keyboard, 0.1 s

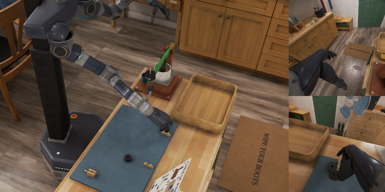R 144 1361 1293, 22 89 39, 86 0 -51, 44, tips 15 6 125, 15 87 125, 6 44 75, -10 40 66, -22 39 59. L 136 1158 1984, 13 95 -30, -90 -1 -43, 96, tips 15 12 123, 21 -106 124, 4 -106 125, -13 -107 122, -28 -104 102. Base. Camera 1450, 2 68 74, 100 -3 0

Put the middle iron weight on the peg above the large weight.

R> d1 f6 s2 x1
